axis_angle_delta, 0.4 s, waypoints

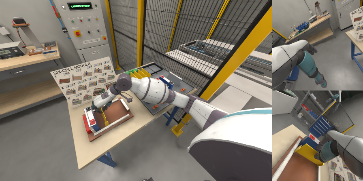R 552 9 109, 20 25 -95, -4 97 24, 0, tips 22 48 153, 30 66 155, 6 68 154. L 456 519 330, 1 0 -100, -94 -34 0, 119, tips 21 13 152, 30 -130 154, 6 -130 154. Base. Head -28 46. Camera 168 -38 618, 61 -33 -72, -47 -88 0

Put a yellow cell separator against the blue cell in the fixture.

right position: -0.2 0.0 -0.4; rotation: 0.36 -0.93 -0.02 0.9; thumb: 0.0 -0.1 0.0; index: 0.0 0.1 0.0; middle: 0.0 0.1 0.0
left position: 0.0 0.0 0.0; thumb: 0.0 0.0 0.0
base: 0.0 0.0 0.0
